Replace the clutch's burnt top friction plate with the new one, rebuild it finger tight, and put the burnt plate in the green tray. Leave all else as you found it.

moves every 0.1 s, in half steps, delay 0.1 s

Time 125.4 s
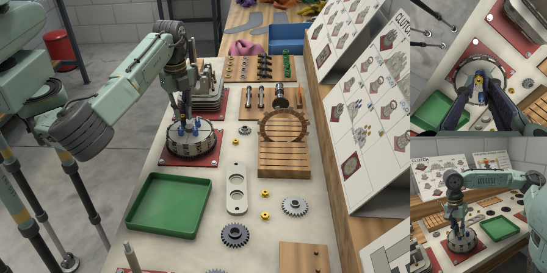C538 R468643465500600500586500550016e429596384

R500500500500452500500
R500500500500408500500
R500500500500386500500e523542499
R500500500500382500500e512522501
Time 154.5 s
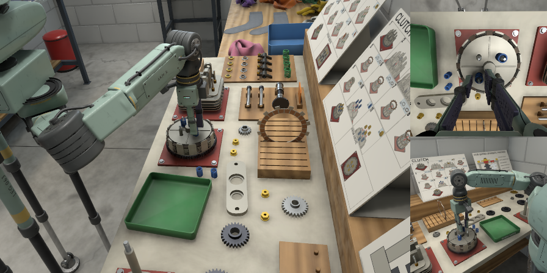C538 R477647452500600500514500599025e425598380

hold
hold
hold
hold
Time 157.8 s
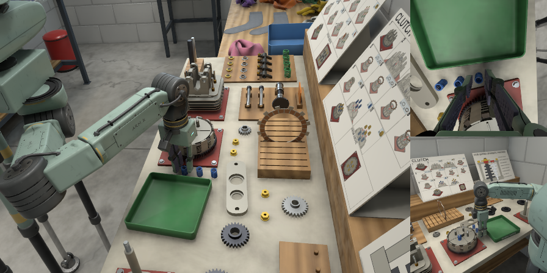C538 R468663429500600501408500539025e406613365

R500442500e501468511
R500428506498498500500e503458513
R500426535500492500500e523458522
R500432566500486500500e546458532
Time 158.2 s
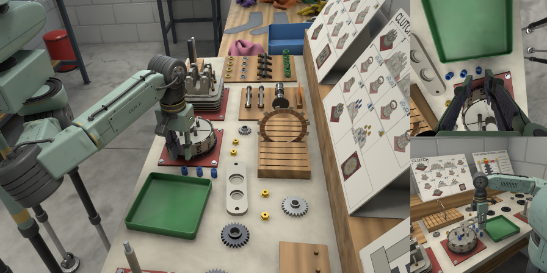C538 R468650430501600500408501538025e406607366

R501448589500482500500e560460542
R499458603500478500500e569460552
R497470611500476502500e574466558
R498480607500478500500e572472559
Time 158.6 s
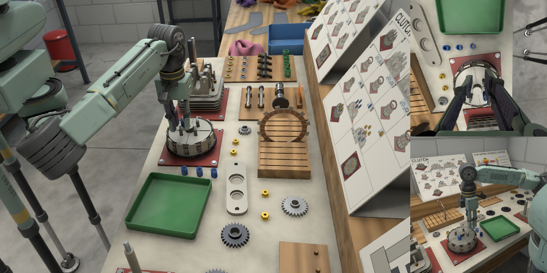C538 R468638453500600500403500522025e421596378

R499512578502484500500e552494540
R499540547502490500500e532508520
R500548518
R501538504
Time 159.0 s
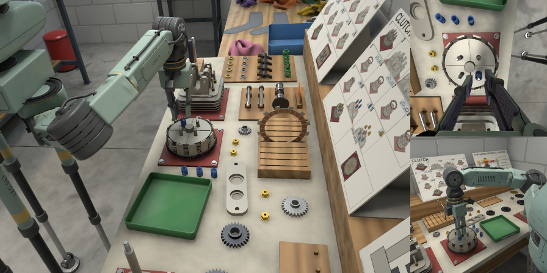C538 R468643464500600499401500514025e429595384

R500520500
hold
hold
R500500498500500500475
hold
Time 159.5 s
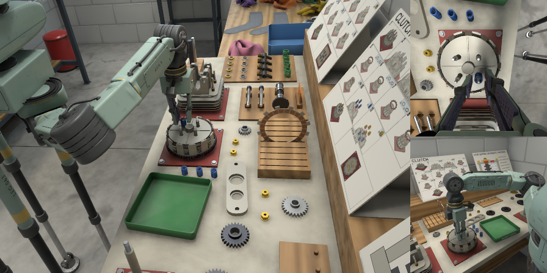C538 R468646465500600500401500514025e430598384

hold
hold
hold
hold
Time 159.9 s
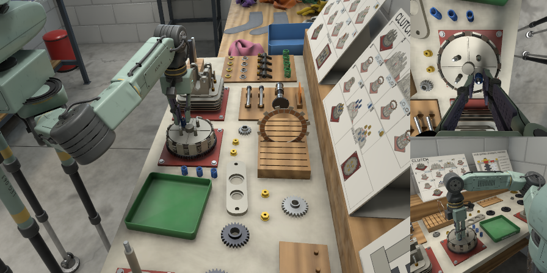C538 R468646464500600500401500514017e430598384

hold
hold
R500498500
R500484500
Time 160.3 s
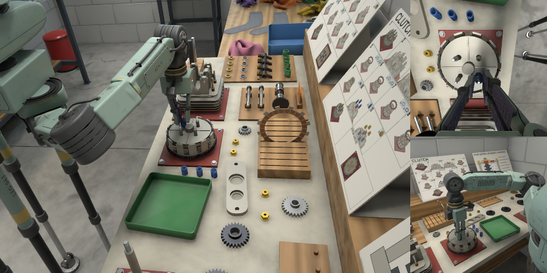C538 R468646465500600500401500514016e430598384

R500464500
R499442498e492474508
R496432491e484472504
R486456457e465494477
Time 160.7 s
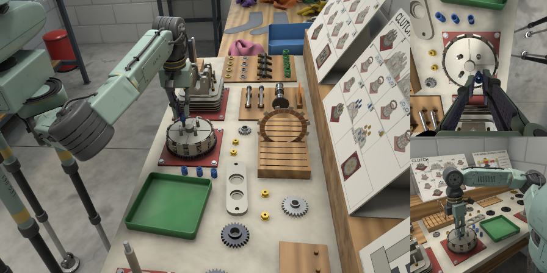C538 R468639464500600500401500514016e429595384

R477492420e441520446
R471520400e428540433
R468534395e422552433
R469544402e411538443
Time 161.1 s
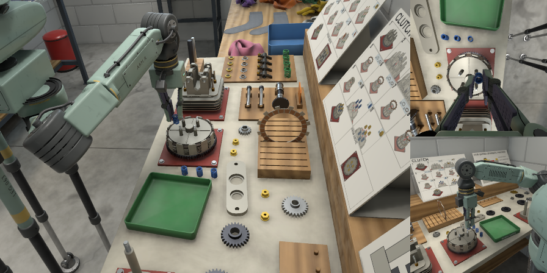C538 R464635450500600501401500514016e418598375

R473552411e404522454
R481568442e435524470
R492582473e472540479
R500578494e493538486
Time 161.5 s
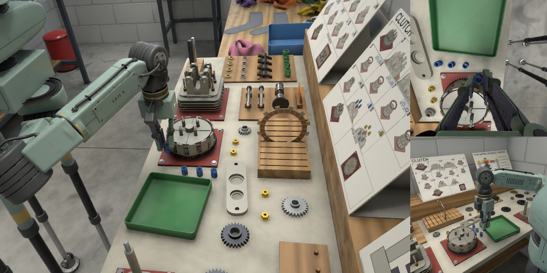C538 R458649432500600500401500514016e400608364

R500566498e498530491
R500548500
R500530500
R500516502
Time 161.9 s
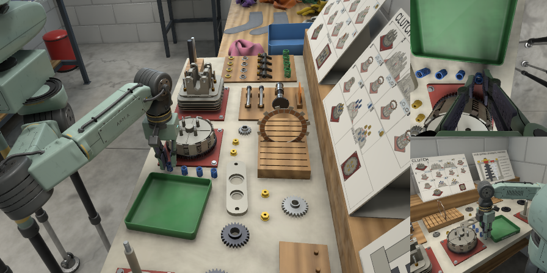C538 R458661431499600500401499514016e400612363

R500504502500500500510
R500500500500500500509
hold
hold
